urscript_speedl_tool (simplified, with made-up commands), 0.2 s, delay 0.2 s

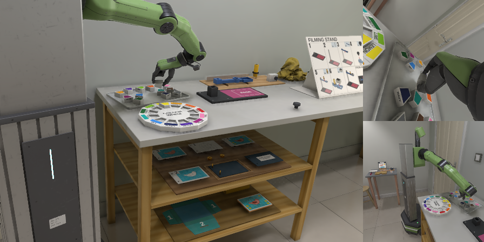R -80 410 1454, -36 90 24, -92 -29 -27, 18, tips 15 24 124, 15 69 125, 6 45 63, -10 43 56. Base. Camera 488, 2 38 93, 100 -6 0

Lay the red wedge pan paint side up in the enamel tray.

speedl(in_tool([0.006, 0.014, 0.011, -0.11, -0.44, -0.52]), a=5)
rq_move(249)
set_thumb([0.000, 0.000, 0.000])
set_index([0.000, 0.000, 0.000])
set_middle([0.000, 0.000, 0.000])
set_ring([0.000, 0.000, 0.000])
set_base([0.000, 0.000, 0.00])
